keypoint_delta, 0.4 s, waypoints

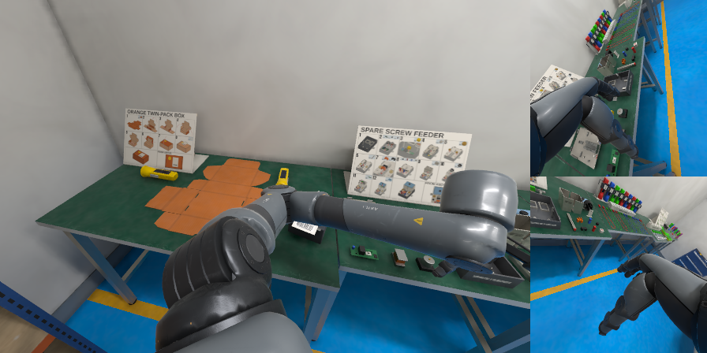R 567 337 -116, 0 100 0, 93 0 38, 96, tips 17 -13 122, 29 106 123, 6 107 125, -18 107 121. L 405 383 237, 0 100 0, -93 0 -38, 96, tips 17 13 122, 29 -106 123, 6 -107 125, -18 -107 121. Base. Head 68 35. Camera 1371, 0 57 82, 100 0 0

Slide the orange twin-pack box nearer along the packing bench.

R499500500501499499501499499 L499500500501499499501499499 B396500500 E499500
